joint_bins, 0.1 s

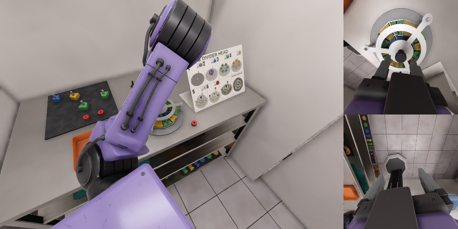R joints 151 45 66 107 -2 -123 99, 388 -170 385, 0 0 -100, 0 -100 0, 94. L joints 137 0 -53 105 59 -64 67, 383 537 144, 0 0 -100, 85 53 0, 54. Torso joints 734. Base. Head 52 48. Camera 99 63 628, 41 53 -74, 79 -62 0

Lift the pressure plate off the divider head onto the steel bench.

128 128 128 128 128 128 128 255 127 129 129 128 128 130 127 148 128 128 128 128 128 128
